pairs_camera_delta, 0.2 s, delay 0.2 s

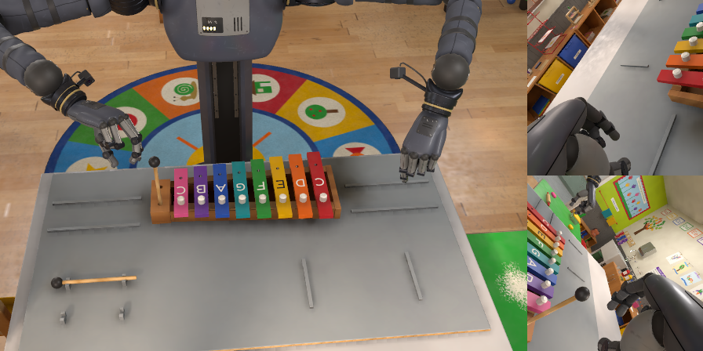R -278 -35 1298, 30 92 24, 88 -17 -44, 36, tips 15 21 125, 24 72 125, 6 72 125, -10 40 66, -22 40 60. L 307 -10 1376, -1 71 71, 49 -62 62, 14, tips 15 -27 124, 15 -68 126, 6 -43 74, -10 -40 66, -22 -39 59. Camera 1104, 1 -71 -71

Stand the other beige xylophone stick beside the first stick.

R: position x=-56 y=+88 z=-10 rotation rx=+23.4 ry=+21.1 rz=+17.6 grip=-1 thumb thumb_x=+1 thumb_y=+0 thumb_z=+0 index index_x=+0 index_y=+0 index_z=+0 ring ring_x=+0 ring_y=+0 ring_z=+0 little little_x=+0 little_y=+0 little_z=+0 | L: position x=+0 y=+0 z=+0 thumb thumb_x=+0 thumb_y=+0 thumb_z=+0 index index_x=+0 index_y=+0 index_z=+0 middle middle_x=+0 middle_y=+0 middle_z=+0 ring ring_x=+0 ring_y=+0 ring_z=+0 little little_x=+0 little_y=+0 little_z=-1
